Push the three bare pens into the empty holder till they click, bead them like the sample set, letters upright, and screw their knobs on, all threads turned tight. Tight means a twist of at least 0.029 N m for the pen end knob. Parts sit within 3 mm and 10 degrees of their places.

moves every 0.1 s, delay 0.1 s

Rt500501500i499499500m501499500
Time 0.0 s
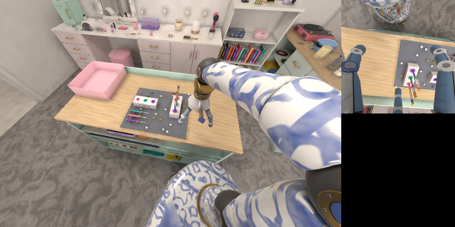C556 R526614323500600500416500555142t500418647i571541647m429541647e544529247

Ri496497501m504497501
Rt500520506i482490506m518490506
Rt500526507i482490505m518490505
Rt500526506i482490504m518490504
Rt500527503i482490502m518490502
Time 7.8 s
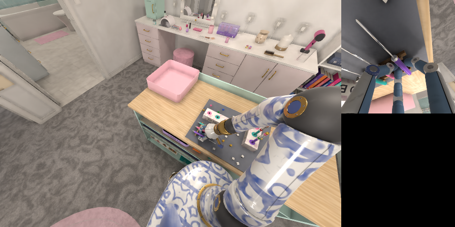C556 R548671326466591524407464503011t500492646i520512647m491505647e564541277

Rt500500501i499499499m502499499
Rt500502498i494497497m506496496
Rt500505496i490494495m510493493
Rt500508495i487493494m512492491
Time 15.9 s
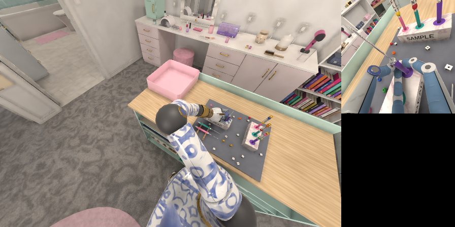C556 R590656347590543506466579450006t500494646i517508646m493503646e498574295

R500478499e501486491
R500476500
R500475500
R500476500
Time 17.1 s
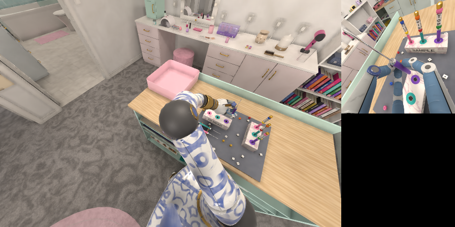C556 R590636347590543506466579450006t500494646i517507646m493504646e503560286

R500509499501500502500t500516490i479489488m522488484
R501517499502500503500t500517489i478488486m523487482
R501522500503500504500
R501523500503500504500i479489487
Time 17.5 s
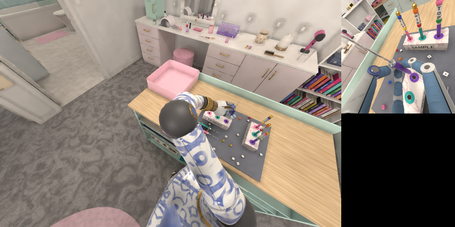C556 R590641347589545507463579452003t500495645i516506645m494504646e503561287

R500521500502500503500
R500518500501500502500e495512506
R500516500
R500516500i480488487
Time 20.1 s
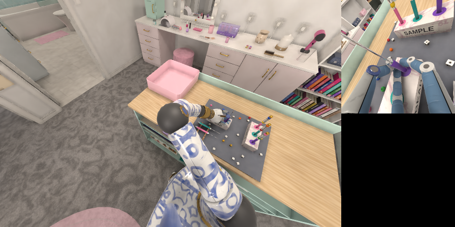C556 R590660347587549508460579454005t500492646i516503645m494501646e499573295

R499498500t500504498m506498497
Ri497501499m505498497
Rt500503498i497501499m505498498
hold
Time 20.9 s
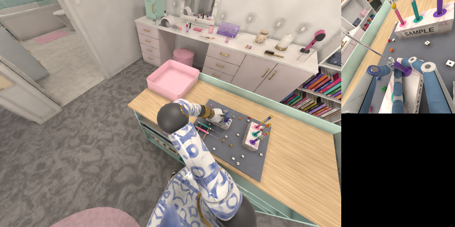C556 R590659347587549508460579454008t500492647i518506646m492504647e499573295

Rt500499500i501500500m499501500
Rt500499500i501501500
Rt500499500m500502500
Rt500499500i501501500m500503500
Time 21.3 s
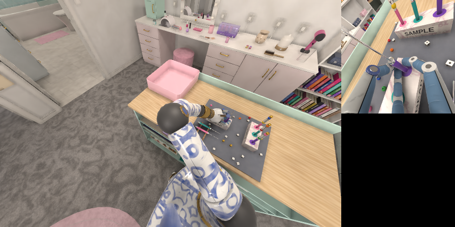C556 R590659347587549508460579454010t500491647i519506646m491504646e499573295

Rt500499500
Rt500499500i501501500
Rt500499500i501501500
Rt500499500m499502500
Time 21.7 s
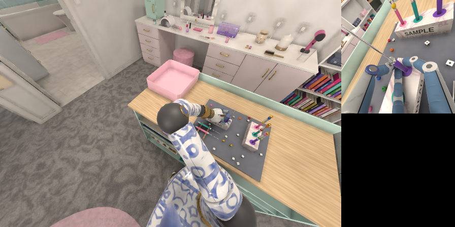C556 R590659347587549508460579454012t500490647i520507646m492505646e499573295

Rt500499500i501501500
Rt500499500m499501500
R497500500t500499500i501501500m499501500
R494499501t500499500i501500500
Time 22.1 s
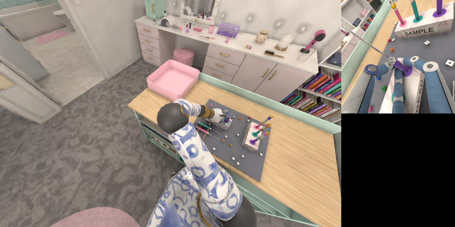C556 R590659347587549508460579454013t500488647i521508646m492505645e499573295

R490497501501500502500m498501500
R487496501502500504500t500499500i501500500
R485495500504501508500t500499500i500502500m498501501
R484496499506502512500i501503500m497501501
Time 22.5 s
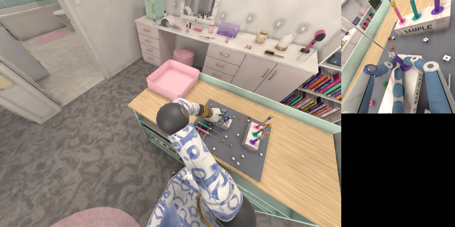C556 R586658347586551509458579455015t500487647i522508646m491506645e499570293

R487497497507502516500t500499499i501503500m497501501
R489498497508502519500t500499500i501503501m498501501
R490499497508503520500t500498500i502503501m498501501
R490500497508504521500
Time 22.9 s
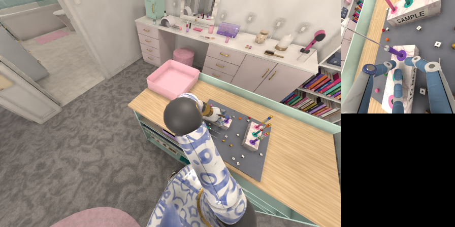C556 R580657347576564512443573462019t500487646i523511646m488507646e507558288

R490500497508504521500
R490501496507504521500
R490501496506504521500
R490502497506505522500
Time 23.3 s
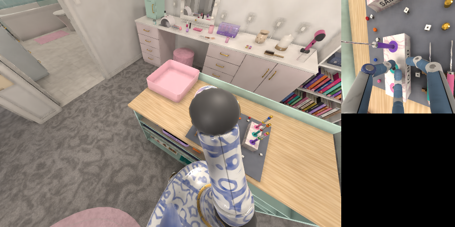C556 R574658346552584517420554475023t500485647i524513647m487507647e521546282

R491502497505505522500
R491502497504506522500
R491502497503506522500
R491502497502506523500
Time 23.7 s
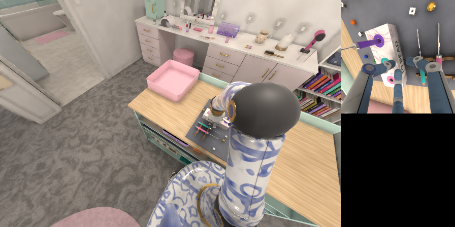C556 R570659345529593521407533484023t500485647i524514647m487507647e539540278

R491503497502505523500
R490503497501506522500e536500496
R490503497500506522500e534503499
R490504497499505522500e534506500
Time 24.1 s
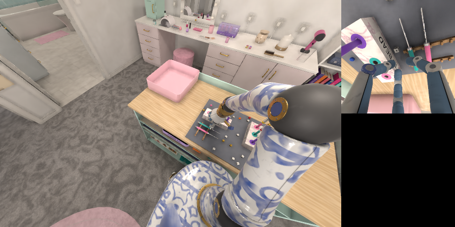C556 R565660343497597523400499494023t500485647i524514647m487507647e555538275

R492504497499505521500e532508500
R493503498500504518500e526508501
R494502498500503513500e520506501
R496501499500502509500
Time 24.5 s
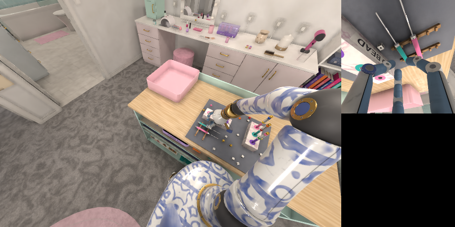C556 R560661343472593524404471502023t500485647i524514647m487507647e567541275

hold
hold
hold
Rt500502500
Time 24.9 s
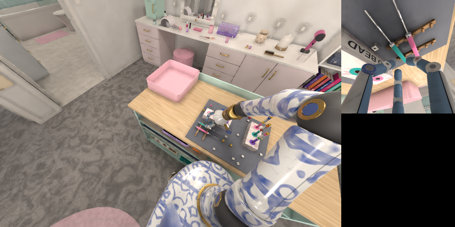C556 R559661342465591525407464503023t500485647i524514647m487507647e570542275

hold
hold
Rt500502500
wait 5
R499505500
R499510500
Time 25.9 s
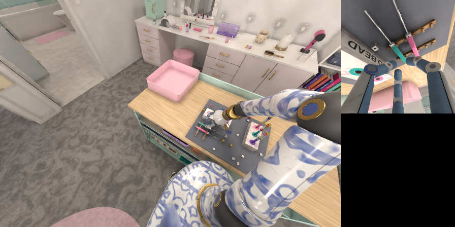C556 R559661342466591525407464503021t500488647i524514647m487507647e570542276

R499516500
R498520501
R498520501
R499516501
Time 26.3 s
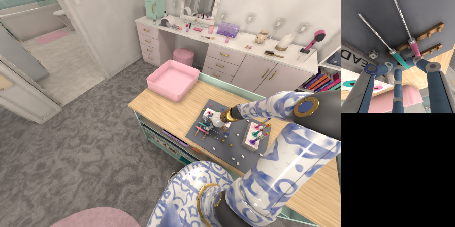C556 R558668343465591525407463503021t500488647i524514647m487507647e573545279

R500510500
R500506499i500501500
Ri501500500
hold
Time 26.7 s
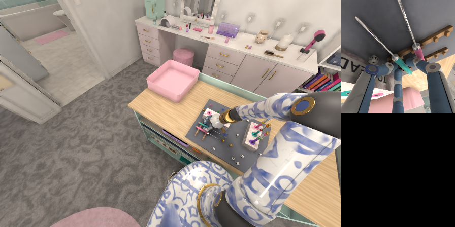C556 R559671343465591525407464503018t500491645i522515646m487507647e576548282

Ri503499501
hold
Rt500499502i500497501m503499500
Rt500501502i498496501m505498500
Rt500502502i497496500m505497500
Rt500502502i496496500m505497500
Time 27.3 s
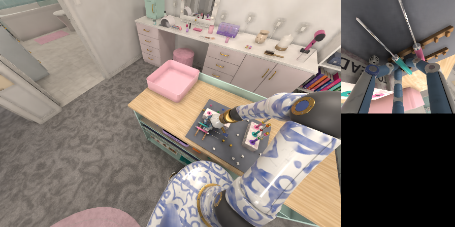C556 R559671343466591525407464503015t500493645i521514647m489507647e575548282

R497503500t500502502i496496500m505497500
Rt500501501i500499500m506496499
Rt500501499i495496498m506496496
Rt500504496i491494495m510493492
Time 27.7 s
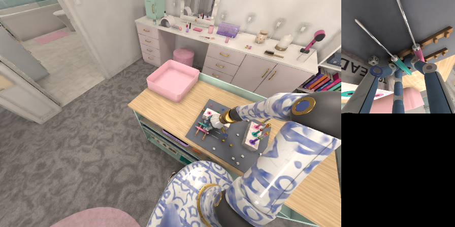C556 R559671343466591525407464503009t500496647i519512647m492506648e575548282

R498501500t500507495i487491493m513491490
R498496501i489492494m512492491
R500489501500499499500
R501484501500499497500t500505498i494496497m508494495
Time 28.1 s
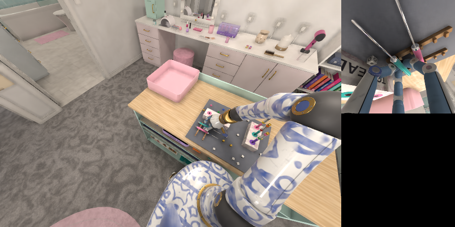C556 R558671343466591525407464503005t500496645i517510646m493505646e575547281

R502482502500498494500
R503482503500497490500
R504482504500496485500
R505484505500495481500i493496497m509494494
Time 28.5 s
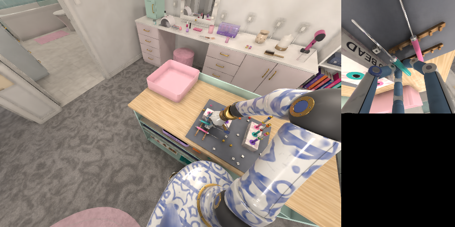C556 R559665343471593524405470501006t500496646i517510646m493505647e568542278

R505486506500494479500t500506496i492495496m511493493
R506486507500494479500t500507496i490494496m512493493
R506487507499494479500t500508496i490494495m512492492
R506487507498494478500
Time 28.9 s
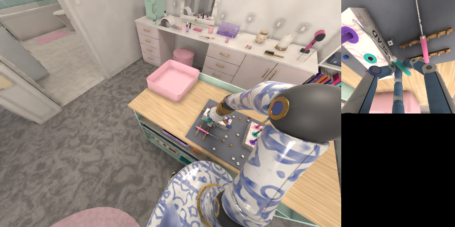C556 R562658346498597522400499492006t500496645i517510646m493505647e553538276

R506487507497494478500
R506487507497494478500
R506488507496494478500e464507505
R506488507495495478500
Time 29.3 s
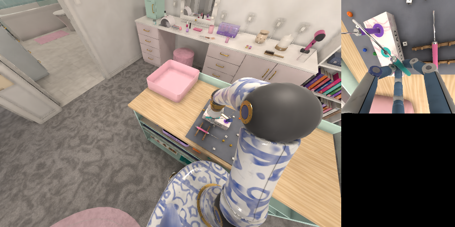C556 R565654348522595520405525484005t500496645i517510646m493505647e539538277

R506488507494495478500
R507488506494495478500
R506488507493495479500
R506488507493496479500
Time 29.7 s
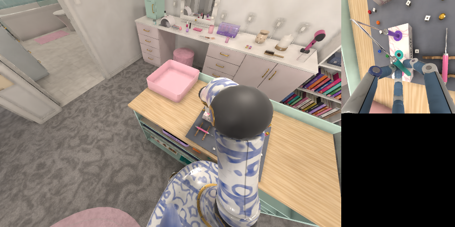C556 R569648351551584516420554473005t500496645i517510646m493505647e527542279

R506489507492497479500
R506489506492497479500
R506489506491497480500
R507489506490498480500e477523513
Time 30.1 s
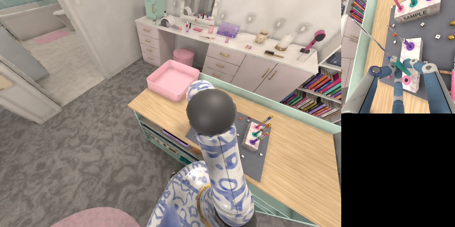C556 R572642353573567511441571462005t500496645i517510646m493505647e517549284

R506491506491498483500
R505492505493498485500t500507496i491494496m511493493
R504494503495499489500t500506497i493495497m510494494
R503496502497500493500t500505498i494496498m509494495
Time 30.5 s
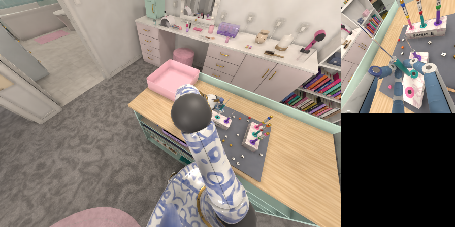C556 R576638356587548506461578451005t500496645i517510646m493505647e510557289

R501498501499500496500i494496497
hold
R500500500i493495497
Rt500506497
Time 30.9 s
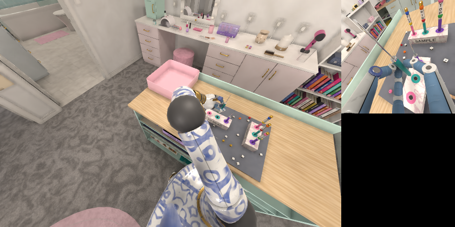C556 R576636356591542505466579449006t500496646i517511646m493505647e508560290

hold
hold
R500504499t500510494i487492493m516490490
R501510499500500501500t500516489i479487487m523486482
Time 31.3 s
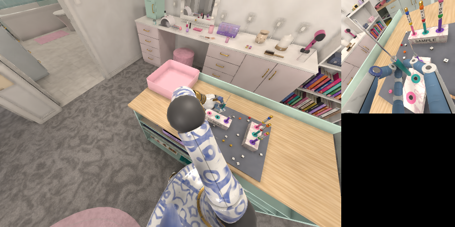C556 R576636356591542505466579449006t500496646i517511646m493505647e508560290

R502517499t500517489i478486486m524485481
R502521498t500517489
R501522498501500501500
R501520499
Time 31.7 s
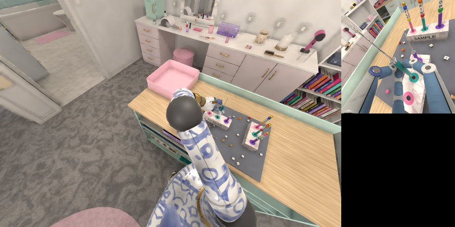C556 R577643356590542505466579449004t500497645i516510645m494505647e507563292

R501518499
R500516500
R500516500
R500516500
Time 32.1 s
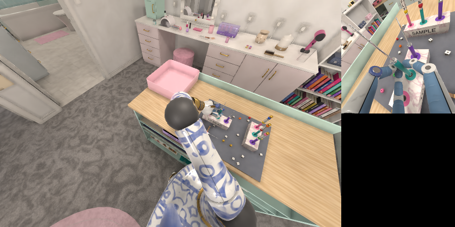C556 R577651355590543505465579449004t500497645i516510645m494505647e505568295

R500516500
R500514500
R500511500
R500509500e495508502
